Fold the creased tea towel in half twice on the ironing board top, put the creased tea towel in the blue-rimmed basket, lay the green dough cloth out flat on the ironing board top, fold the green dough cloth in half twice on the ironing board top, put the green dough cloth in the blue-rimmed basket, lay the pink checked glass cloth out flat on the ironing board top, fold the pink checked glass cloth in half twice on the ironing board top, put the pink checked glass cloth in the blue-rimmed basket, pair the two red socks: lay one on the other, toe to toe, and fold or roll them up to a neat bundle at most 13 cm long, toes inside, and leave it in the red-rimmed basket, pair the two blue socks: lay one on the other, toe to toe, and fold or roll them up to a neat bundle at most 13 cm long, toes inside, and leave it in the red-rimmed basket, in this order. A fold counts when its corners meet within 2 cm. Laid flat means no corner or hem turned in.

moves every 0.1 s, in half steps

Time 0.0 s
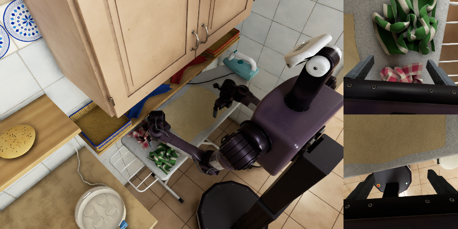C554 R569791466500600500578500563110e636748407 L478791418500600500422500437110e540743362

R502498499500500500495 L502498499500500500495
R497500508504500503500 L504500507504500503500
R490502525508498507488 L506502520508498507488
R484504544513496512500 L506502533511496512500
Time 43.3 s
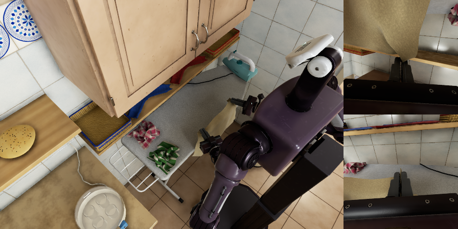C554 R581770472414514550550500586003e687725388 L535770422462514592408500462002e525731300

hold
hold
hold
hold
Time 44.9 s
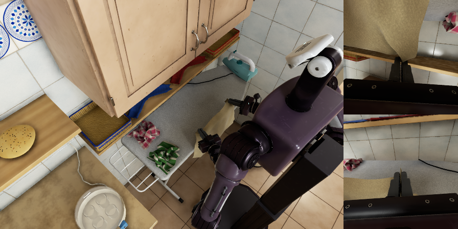C554 R578775475417521552553501585003e684728389 L532775425458521588410501457002e527733302

R480530522493506486500 L477532516486488494500
R478530523491508487500 L473534518486486494500
R479530524491508487500 L474532520485488492500
R478530523491506487500 L476530519485488492500
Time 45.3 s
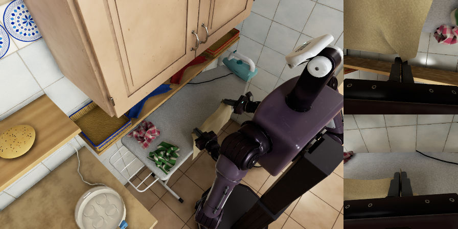C554 R572782480422533553557501582003e679733392 L526782430452532582414501449002e530737307

R476528523493506486500 L474528520485488492500
R477526525493506486500 L472528519485488492500
R476524523492506488500 L472526521487488493500
R474524524493506490500 L472524521488488495500e505516536
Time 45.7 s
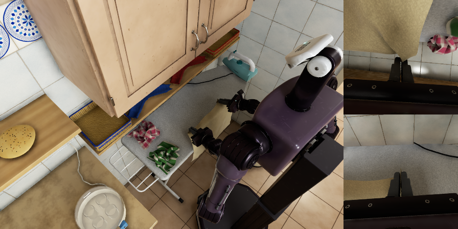C554 R567788485428543554560500580003e672738397 L520788435447543573419501441002e533741314

R473522527493506490500 L472524523490490494500
R473520527494506492500 L470522524492490493500
R472520528494506492500 L470520524492490493500
R472520528494506492500 L470520524492490493500
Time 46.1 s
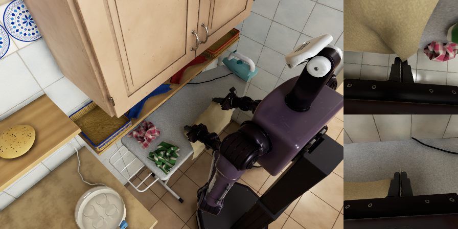C554 R560793492433550555563500577003e663743402 L513793441444550566424501435002e534744322

R471518526494506492500 L466518526492490493500
R471518526494504492500 L468518525492490493500
R470516529495504491500 L468518525492490493500
R470516529495506491500 L469516527493490495500
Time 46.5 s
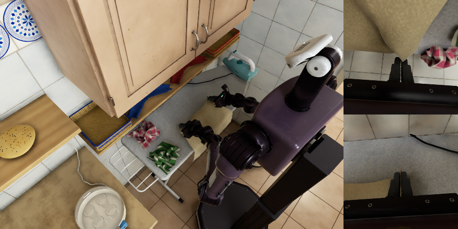C554 R553798499438557554566500575003e654746408 L506798447442557558429500429002e536746330

R472516528494506492500 L468516525493490495500
R472516528495504494500 L468516525493494495500
R471514526495502496500 L471514526495498496500
R469514527495500496500 L471514526495498496500
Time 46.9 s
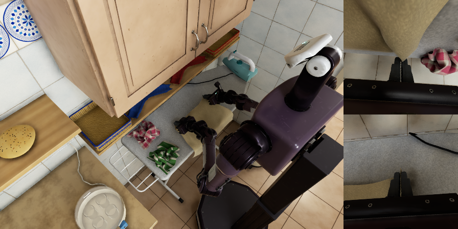C554 R546802505442562553568500574003e644747415 L499801454442561553432500427002e536746339

R469514527 L471514526495500496500
R471514526498500496500 L469512527498500496500
R471512526497500495500 L469512527498500496500e486494534
R469512527495500496500 L469512527495500496500
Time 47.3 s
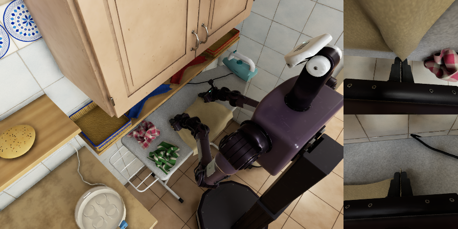C554 R539805512444565552568500574003e636747423 L492805460444564552432500426002e534746347

R469512527496500497500 L469512527495500496500
R469512527498500496500 L469512527498500496500
R469512527497500495500 L469510527498500496500
R470510529495502496500 L469510527495500496500
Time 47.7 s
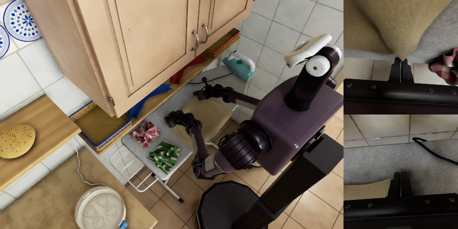C554 R532809519446568550568500574003e626744431 L484808467446568550432500426002e532744355

R471510526496500497500 L468510525495500496500
R474510524498500496500 L473508523
R479506520498500496500 L478508518498500496500
R483504515 L482506514
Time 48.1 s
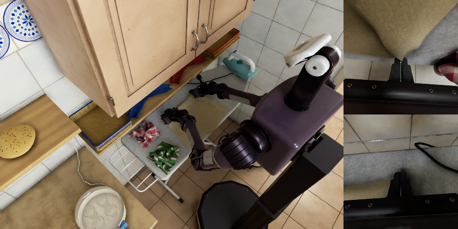C554 R526811524447570548567500574003e617739438 L479810473448570549432500426002e530741364

R488502513499500498500 L484504508497500499500
R495500507
R501500502
hold
hold
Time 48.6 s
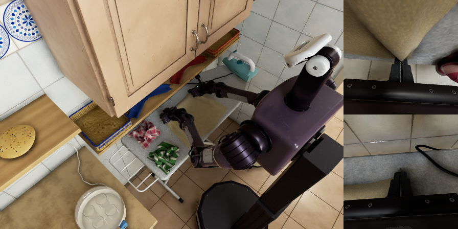C554 R524811525447570548567500574003e613737441 L477810474448571548432500427002e530740366

R504500498500502500507 L498502496500500500510
L498502496500500500508
L500500496
hold
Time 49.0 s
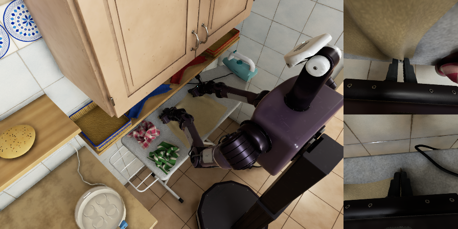C554 R524811525448570548568500573004e613737441 L477811474448571548432500426010e530740366

hold
hold
hold
L501500497
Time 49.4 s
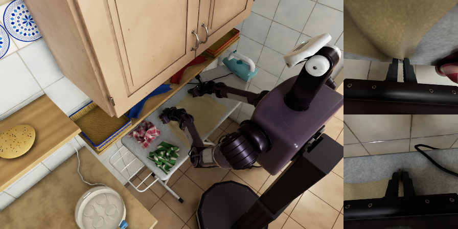C554 R524812525448570548568500573009e614737441 L477811474448571548432500427010e530740366

R501500497500500500507 L501500497500500500506
R503502501 L500498496
R505504502500500500506 L497498495500500500512
R508504503 L496500493
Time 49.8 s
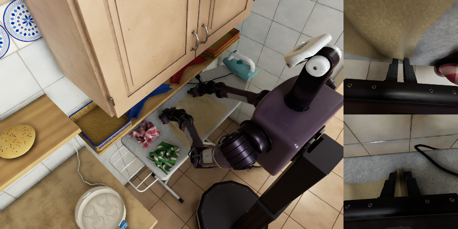C554 R524812526448570548568500574022e613737441 L476811473448571548432500427016e530740366

R509504504499500498506 L496500493500500500518
R510506506 L496500493
R512504505499500498506 L495500496500500500506
R512504505 L495500496
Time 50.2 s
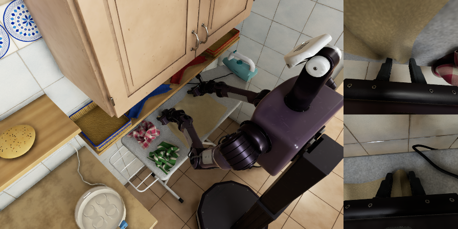C554 R525812527448570548567500574033e614736442 L475811472448571548432500427034e529740365

R509504504500500500507 L497498495501500502506
R512504505 L496498493
R511504503499500498506 L496498493500500500506
R509504504 L496500493
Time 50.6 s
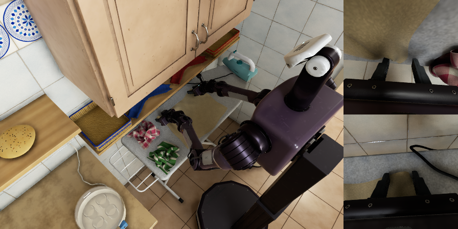C554 R526812528448570548567500574046e614736443 L474811471448571548432500427046e529740364

R509504504 L497500495
R512504505 L497498495
R511504503 L497498495
hold
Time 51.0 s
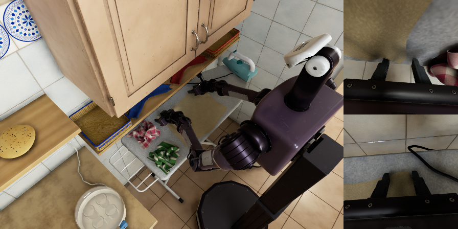C554 R527812529448570548567500574046e614736443 L473811470448571548432500427046e528740363

hold
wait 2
R508494498497498499500 L504488498499502498500
R513482498496494497500 L504478495497506499500
R512468496498490496500 L504470494496512497500
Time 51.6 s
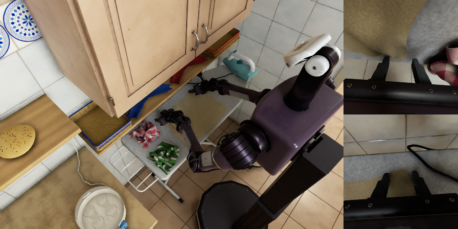C554 R528811529447572546566500575046e616737443 L474809470450571549431500428046e528741361

R511462495498486496500 L505468493496514497500
R510472493498480496500 L505474493497518499500
R509482495499478498500 L505486493499522498500
R508488498499476498500 L503488492499524498500
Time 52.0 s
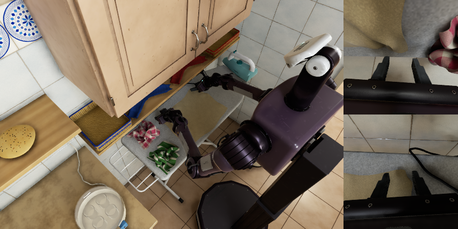C554 R531805528443573538555499584046e621737445 L475804469458573553421500438046e526742355

R509490500499476498500 L505490493499524498500
R508490498499476498500 L503492492497524499500
R510492497499476498500 L503492492497524499500
R512490496500476500500 L502490490499524498500
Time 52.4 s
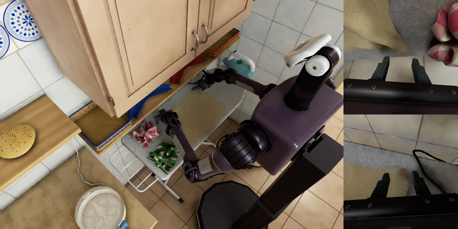C554 R532803529439575526538499592046e622734451 L475803467469575559411499454046e523741351

R513492498499476498494 L501492488499524498494
R511494499499476498500 L500494487500524500500
R511494499499476498500 L500496487500524500500
R513494498499476498500 L498496487497524499500
